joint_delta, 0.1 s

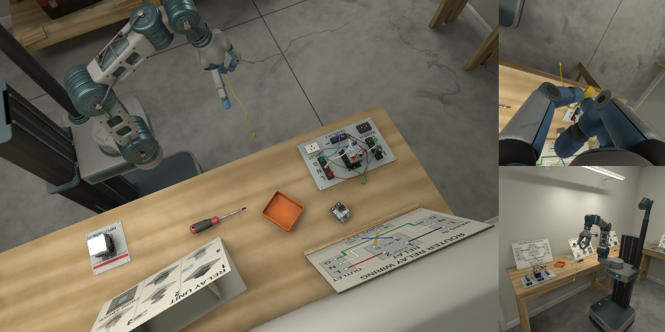R joints 56 -67 -9 87 12 84 18, 499 -90 1192, 30 4 -95, 91 -32 27, 1, tips 0 -9 157, -24 0 99, 0 10 155, -127 0 135. Torso joints 572. Base. Camera 383 -736 1996, 7 38 -92, 93 -36 -7

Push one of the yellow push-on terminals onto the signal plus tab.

R501500504498499499501499t500510495i500500500m500489494r499500499 B501500500
